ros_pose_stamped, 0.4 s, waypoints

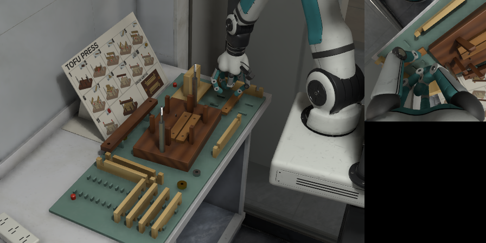R 408 -275 899, 9 0 -100, 99 -10 9, 41, tips 0 -28 146, -20 7 93, 16 23 147, -17 23 147, 12 4 123. Base. Camera 11 1234 1960, 28 -74 -61, -94 -35 0
pose: {position: {x: 0.4082, y: -0.2746, z: 0.8992}, orientation: {x: 0.742, y: 0.669, z: 0.032, w: 0.031}}
gripper: {position: 0.0411}
thumb: {thumb_x: 0.0000, thumb_y: -0.0284, thumb_z: 0.1465}
index: {index_x: -0.0197, index_y: 0.0068, index_z: 0.0931}
middle: {middle_x: 0.0164, middle_y: 0.0234, middle_z: 0.1468}
ring: {ring_x: -0.0170, ring_y: 0.0230, ring_z: 0.1468}
little: {little_x: 0.0124, little_y: 0.0041, little_z: 0.1232}
base: {forward: 0.0000, left: 0.0000, turn_left: 0.000}

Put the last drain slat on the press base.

pose: {position: {x: 0.4183, y: -0.3506, z: 0.8513}, orientation: {x: 0.748, y: 0.664, z: 0.005, w: 0.003}}
gripper: {position: 0.0415}
thumb: {thumb_x: 0.0000, thumb_y: -0.0283, thumb_z: 0.1465}
index: {index_x: -0.0197, index_y: 0.0067, index_z: 0.0933}
middle: {middle_x: 0.0156, middle_y: 0.0231, middle_z: 0.1470}
ring: {ring_x: -0.0171, ring_y: 0.0231, ring_z: 0.1467}
little: {little_x: 0.0134, little_y: 0.0047, little_z: 0.1222}
base: {forward: -0.0001, left: -0.0002, turn_left: 0.000}
